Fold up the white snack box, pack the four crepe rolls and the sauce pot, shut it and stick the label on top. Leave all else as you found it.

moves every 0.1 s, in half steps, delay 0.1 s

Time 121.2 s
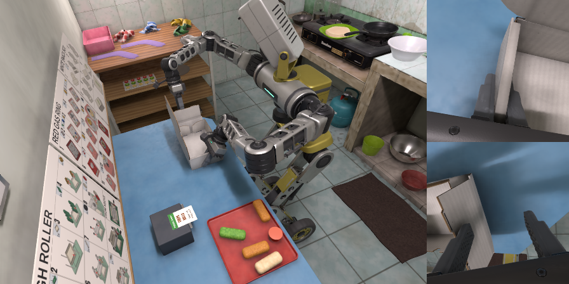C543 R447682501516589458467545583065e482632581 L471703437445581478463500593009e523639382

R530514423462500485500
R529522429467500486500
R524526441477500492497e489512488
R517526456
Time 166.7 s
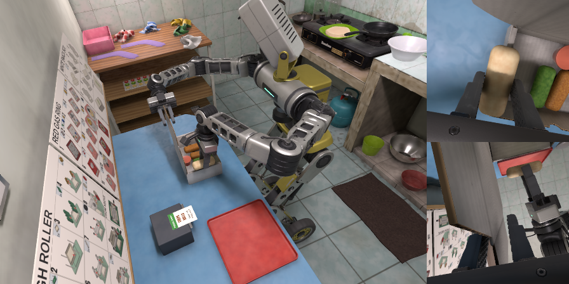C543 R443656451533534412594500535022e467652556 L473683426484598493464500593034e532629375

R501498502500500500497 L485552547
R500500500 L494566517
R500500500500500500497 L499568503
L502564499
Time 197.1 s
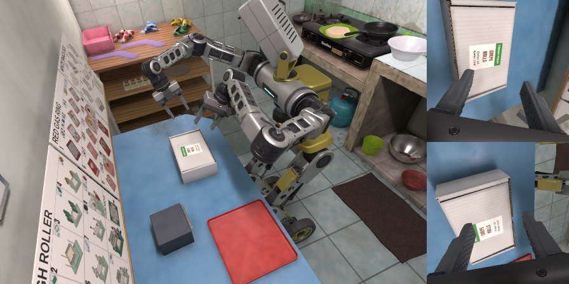C543 R451662473537592488587470540060e470617540 L477657444443582492419443488060e528625380

hold
hold
hold
hold
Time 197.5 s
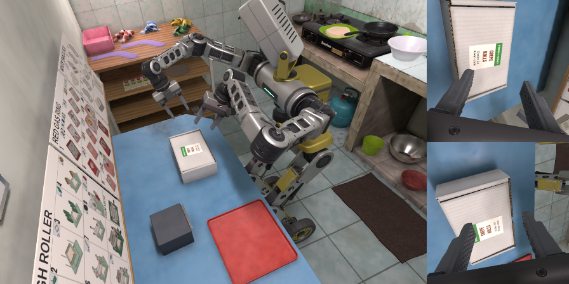C543 R451662473537592488587470540060e470617540 L477656444443582492419443488060e528625380

hold
hold
hold
hold
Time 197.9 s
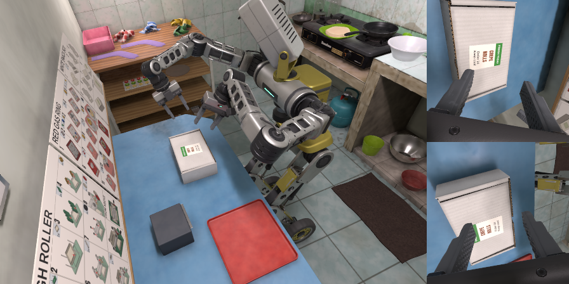C543 R451662473537592488587470540060e470617540 L477656444443582492419443488060e528625380

done
